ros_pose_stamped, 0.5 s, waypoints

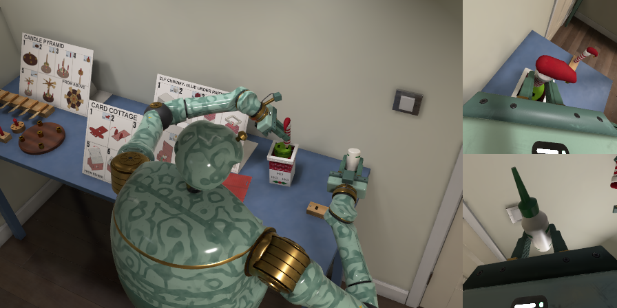R 570 -158 302, 94 33 7, -33 94 0, 37. L 634 125 222, 38 -58 -72, -84 -54 -1, 22. Base. Camera -465 -582 1375, 54 48 -69, 62 -78 -6
right_pose: {position: {x: 0.5704, y: -0.1582, z: 0.3016}, orientation: {x: -0.115, y: 0.670, z: 0.121, w: 0.723}}
right_gripper: {position: 0.0368}
left_pose: {position: {x: 0.6338, y: 0.1247, z: 0.2219}, orientation: {x: 0.814, y: -0.447, z: 0.327, w: 0.175}}
left_gripper: {position: 0.0220}
base: {forward: 0.0000, left: 0.0000, turn_left: 0.000}

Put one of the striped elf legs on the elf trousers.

right_pose: {position: {x: 0.5702, y: -0.1582, z: 0.3019}, orientation: {x: -0.115, y: 0.670, z: 0.121, w: 0.723}}
right_gripper: {position: 0.0306}
left_pose: {position: {x: 0.6345, y: 0.1227, z: 0.2148}, orientation: {x: 0.814, y: -0.447, z: 0.327, w: 0.175}}
left_gripper: {position: 0.0131}
